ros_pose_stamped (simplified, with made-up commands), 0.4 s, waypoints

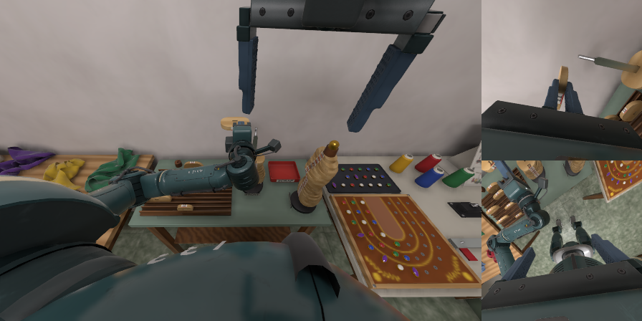R 288 15 1340, 0 0 -100, 0 -100 0, 110. L 517 161 1134, 94 33 -12, -11 -4 -99, 13. Base. Head 18 46. Camera 106 25 1432, 66 22 -72, 32 -95 0
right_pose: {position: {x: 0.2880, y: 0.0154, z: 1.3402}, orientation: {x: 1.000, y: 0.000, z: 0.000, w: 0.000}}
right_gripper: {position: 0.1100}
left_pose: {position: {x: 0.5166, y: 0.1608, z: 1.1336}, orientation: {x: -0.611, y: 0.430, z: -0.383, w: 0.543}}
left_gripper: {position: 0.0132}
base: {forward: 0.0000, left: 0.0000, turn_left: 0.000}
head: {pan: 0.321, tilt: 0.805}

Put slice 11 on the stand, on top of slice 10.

right_pose: {position: {x: 0.2881, y: 0.0156, z: 1.3403}, orientation: {x: 1.000, y: 0.000, z: 0.000, w: 0.000}}
left_pose: {position: {x: 0.5448, y: 0.0930, z: 1.1243}, orientation: {x: -0.576, y: 0.406, z: -0.411, w: 0.578}}
left_gripper: {position: 0.0086}
